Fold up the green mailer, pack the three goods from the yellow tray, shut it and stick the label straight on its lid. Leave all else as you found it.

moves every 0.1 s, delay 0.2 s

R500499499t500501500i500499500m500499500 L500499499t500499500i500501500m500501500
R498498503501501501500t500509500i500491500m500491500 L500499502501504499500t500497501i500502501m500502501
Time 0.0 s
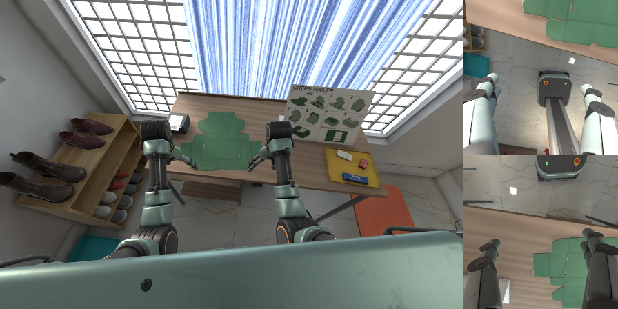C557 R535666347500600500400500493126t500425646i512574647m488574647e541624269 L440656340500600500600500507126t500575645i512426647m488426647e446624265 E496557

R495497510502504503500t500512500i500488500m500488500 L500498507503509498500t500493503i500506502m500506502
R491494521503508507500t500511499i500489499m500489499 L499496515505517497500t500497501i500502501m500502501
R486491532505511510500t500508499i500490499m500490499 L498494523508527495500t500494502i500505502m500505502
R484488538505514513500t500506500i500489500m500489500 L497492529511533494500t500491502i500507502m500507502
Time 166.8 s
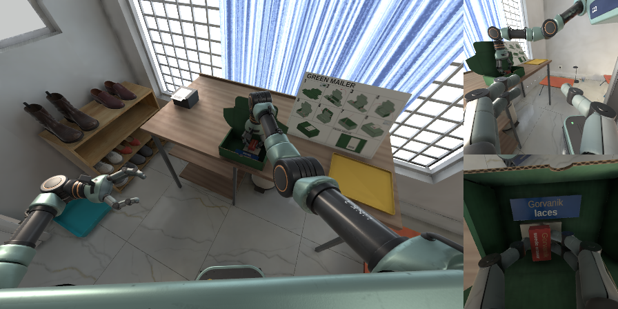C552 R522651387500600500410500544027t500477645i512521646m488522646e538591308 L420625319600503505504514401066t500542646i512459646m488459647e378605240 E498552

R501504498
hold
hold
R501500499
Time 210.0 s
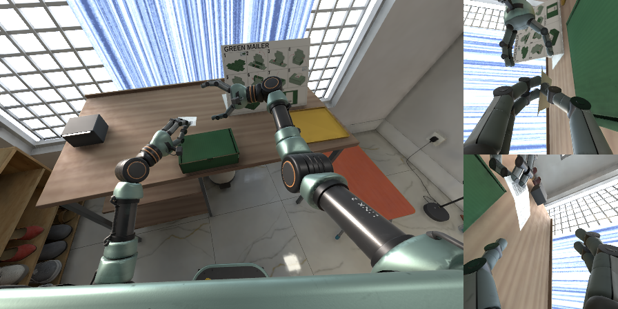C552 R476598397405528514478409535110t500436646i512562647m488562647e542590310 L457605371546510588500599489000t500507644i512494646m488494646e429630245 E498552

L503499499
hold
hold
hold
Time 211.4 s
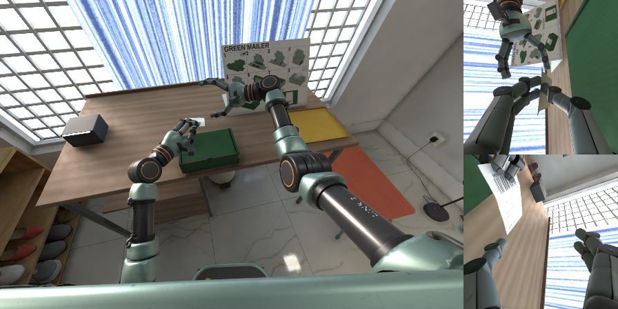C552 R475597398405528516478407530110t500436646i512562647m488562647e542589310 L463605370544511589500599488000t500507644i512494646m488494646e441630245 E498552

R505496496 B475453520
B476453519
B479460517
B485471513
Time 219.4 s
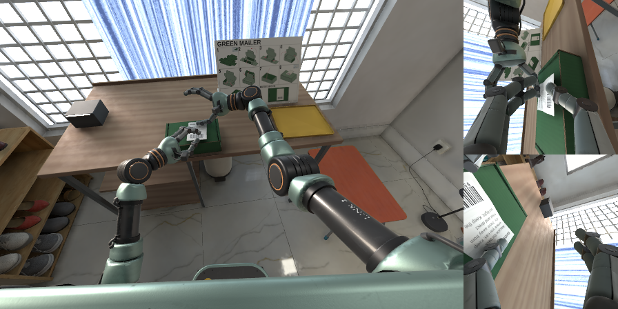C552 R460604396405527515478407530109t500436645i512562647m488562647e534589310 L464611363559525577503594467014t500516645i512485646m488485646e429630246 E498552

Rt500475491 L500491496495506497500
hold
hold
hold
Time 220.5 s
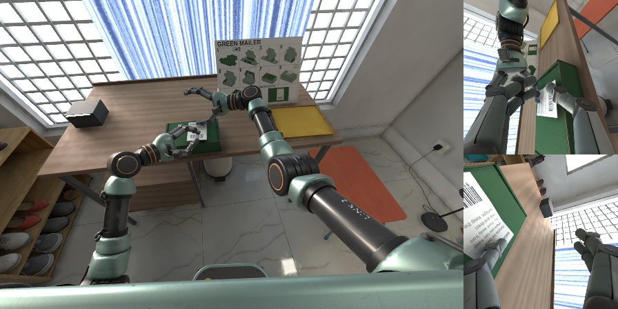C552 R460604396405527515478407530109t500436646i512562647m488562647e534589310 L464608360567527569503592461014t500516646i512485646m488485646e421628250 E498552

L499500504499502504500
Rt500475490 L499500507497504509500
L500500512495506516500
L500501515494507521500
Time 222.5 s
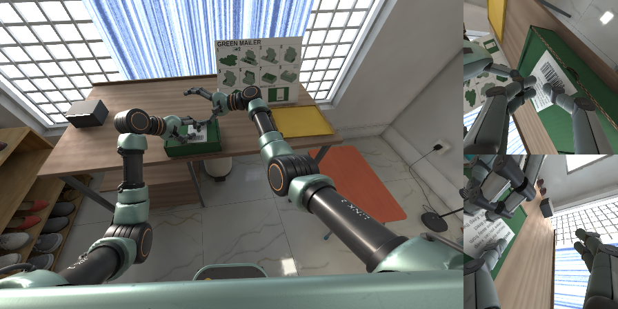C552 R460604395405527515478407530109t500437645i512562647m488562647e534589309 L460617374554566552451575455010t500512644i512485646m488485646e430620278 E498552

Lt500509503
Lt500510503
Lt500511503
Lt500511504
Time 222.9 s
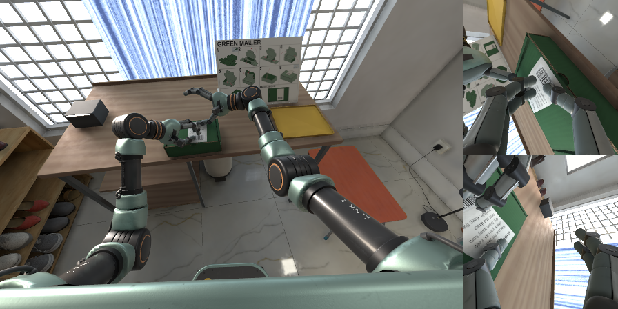C552 R460604395405527515478407530109t500437645i512562647m488562647e534589310 L460617371554566552451575455010t500512644i512485646m488485646e429622275 E498552

Lt500512504
L503504500t500513504
L507504500t500513504
Rt500477493 L514504500t500513504
L520505501t500513504
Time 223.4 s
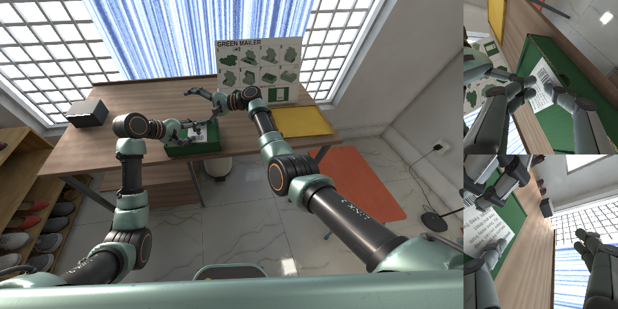C552 R460604396405527515478407530109t500437645i512562647m488562647e534589310 L461617371553566552451575455012t500514644i512485646m488485646e430622275 E498552

L520506502
L517508503
R499511500 L511510503
R497509500 L507511503
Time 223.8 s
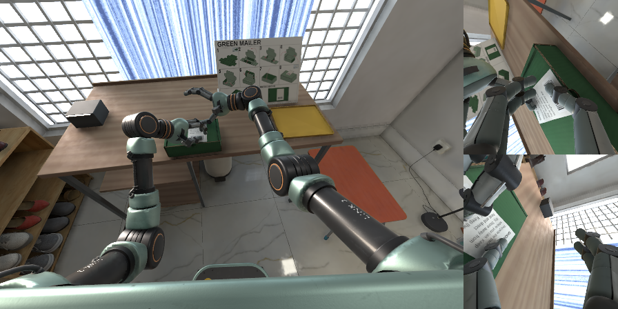C552 R460604396405527515478407530109t500437646i512562647m488562647e534589310 L468616372553566552451575455013t500515645i512485646m488485646e438622276 E498552

R493507500 Lt500513504
R488506500
R483507499t500481492 Lt500515505
R482508499t500483493 Lt500516505
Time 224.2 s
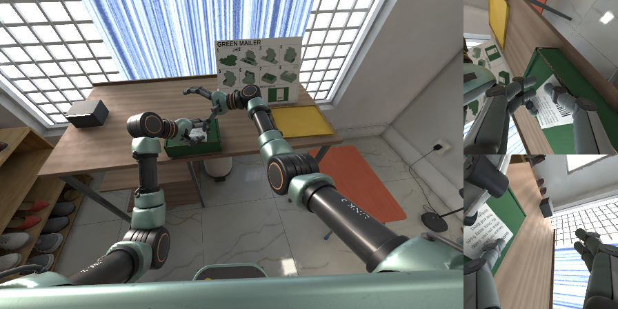C552 R459603396405528516478407530113t500433645i512562647m488562647e533589310 L469617372553567552451575455012t500514644i512485646m488485646e441622276 E498552

R485510499t500486494 L502509501
R488510499t500488495 Lt500517505
R495510500t500489496 Lt500517505
R502509500t500490497 Lt500518505
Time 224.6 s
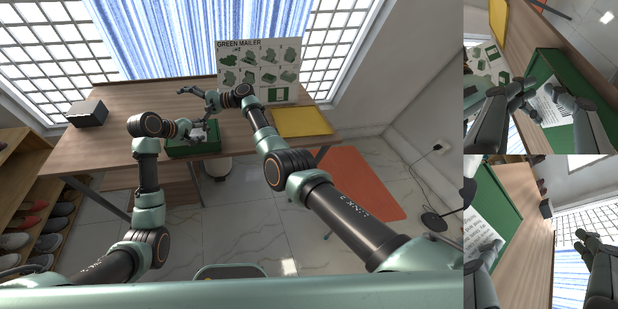C552 R453603396405528515477407530115t500430644i512562647m488562647e531585311 L470617372553567552451575455012t500514645i512485646m488485646e442622276 E498552

R510509501t500491497
R517508502t500491497
R522507503t500491497
R523506504t500491497 Lt500519505
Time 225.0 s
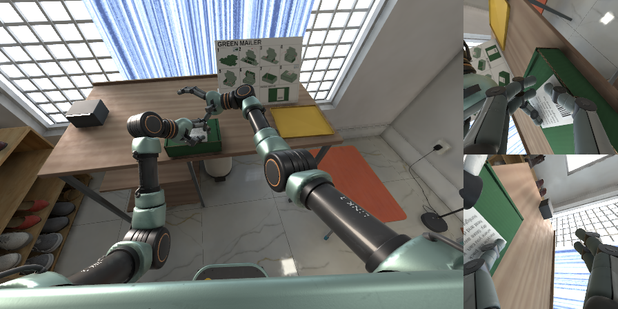C552 R455603396405527515478407530112t500434645i512562647m488562647e531586311 L470617372554566552451575455012t500514645i512485646m488485646e442622276 E498552

R522504504
R520500503t500491498
R516495502t500492498
R511491502 Lt500519505
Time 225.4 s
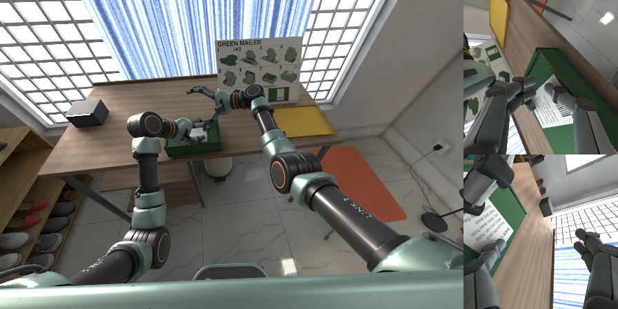C552 R463603397405527515479407530111t500434644i512562647m488562647e535588310 L470617372554566552451575455012t500514645i512485646m488485646e442622276 E498552

R506490501t500497499
R504492501t500505502
R502496500t500508503
Rt500507502 Lt500520504
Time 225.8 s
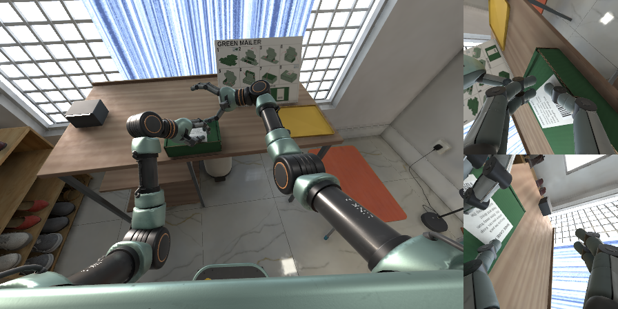C552 R467600397405527515478407530118t500428643i512562647m488563647e537589310 L470617371553566552451575455012t500514645i512485646m488485646e442622275 E498552

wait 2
Rt500501500 Lt500520505
hold
R500501501
R500501502
R500501502
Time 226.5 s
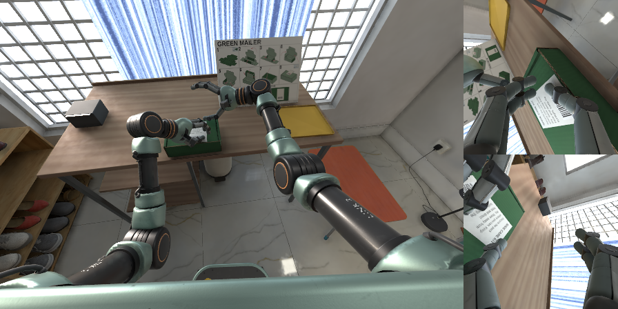C552 R467599397405527515478407530109t500436645i512562647m488562647e537590310 L470617372553566552451575455013t500515644i512485646m488485646e442622275 E498552

hold
hold
R504498500 L501506500
R509496498 L501501500
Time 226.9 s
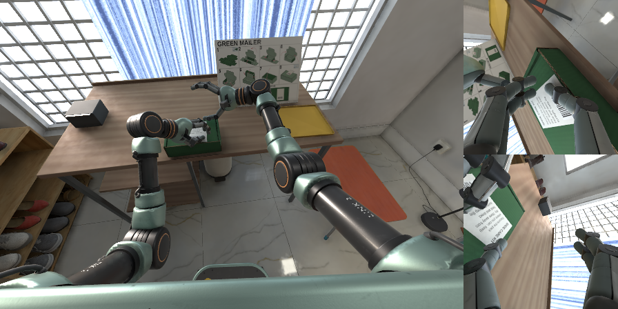C552 R467600397405527515478407530109t500436645i512562647m488562647e538589311 L470617372554566552451575455013t500515644i512485646m488485646e442622275 E498552

R516494496 L497493500t500519505
R521491494 L490485498t500516504
R524489493 L476478495t500511503
R525488492 L464473492t500501500
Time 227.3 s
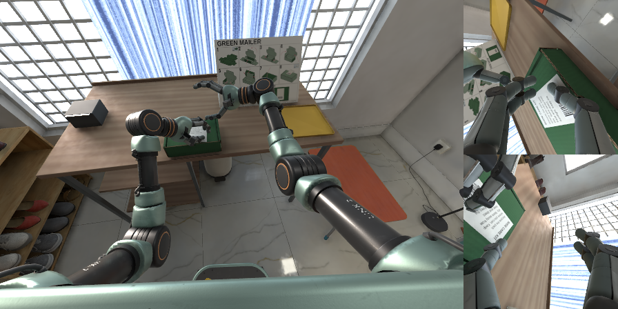C552 R471598396405528515478407530109t500436645i512562647m488562647e539591309 L470615371554567552451574454019t500521647i512485646m488485646e441621276 E498552

R525488492 L454472491t500488497
R525488492 L450473491t500486496
R525489493 L449474491t500489497
R523490493 L453476491
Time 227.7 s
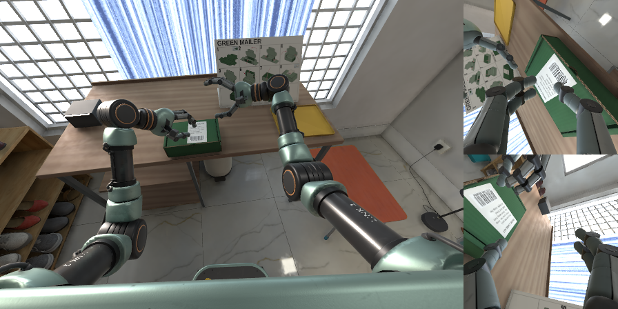C552 R482594393405528516478407530109t500436645i512562647m488562647e545596307 L456605369553567552451574454026t500528649i512485646m488485646e423618279 E498552

R518493494 L465482493
R512495496 L478488496
R507497498 L489494498t500499500
hold
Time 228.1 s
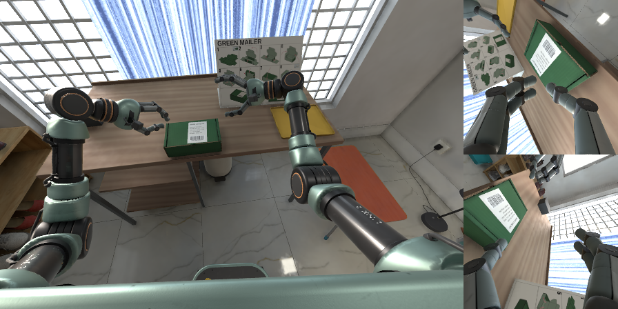C552 R491590391405528516478407530109t500436645i512562647m488563647e551598306 L437595366554567552451574454015t500517646i512485646m488485646e396608276 E498552

hold
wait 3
R501498499 L501499498
R501498498 L501498497
R501498498 L501498497
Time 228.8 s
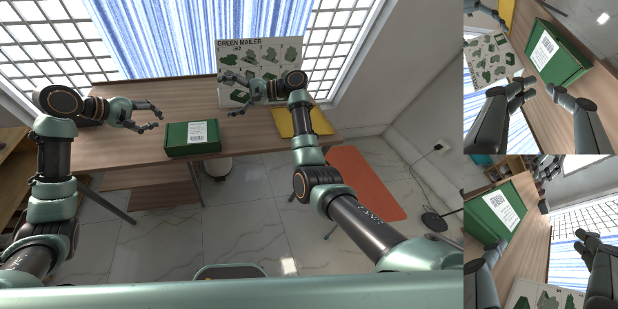C552 R492589391405528515478407530109t500436645i512562647m488563647e551598306 L434594365554567552451574454014t500516646i512485646m488485646e393606275 E498552

hold
hold
hold
hold
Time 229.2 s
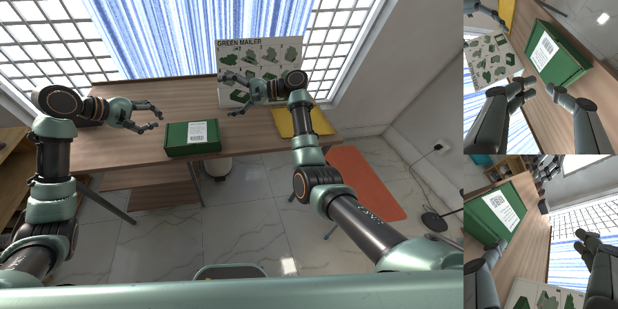C552 R493589391405528515478407530109t500436645i512562647m488562647e551598306 L434594365554567552451574454014t500516646i512485646m488485646e392606275 E498552

hold
hold
hold
hold
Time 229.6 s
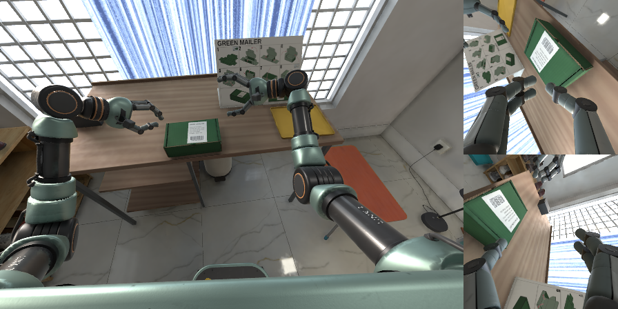C552 R493589391405528515478407530109t500436645i512562647m488562647e551598306 L434594365554567552451574454014t500516646i512485646m488485646e392606275 E498552

hold
hold
hold
hold
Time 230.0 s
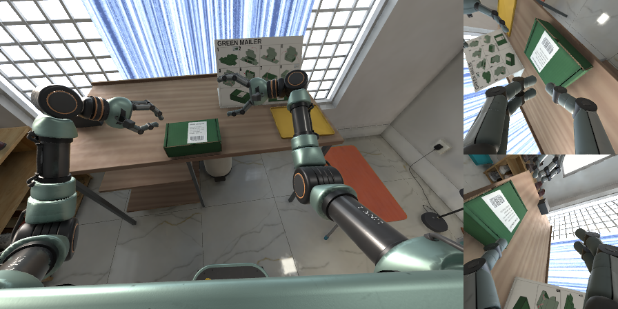C552 R493589391405528515478407530109t500436645i512562647m488563647e551598306 L434594365554567552451574454014t500516646i512485646m488485646e392606275 E498552

done
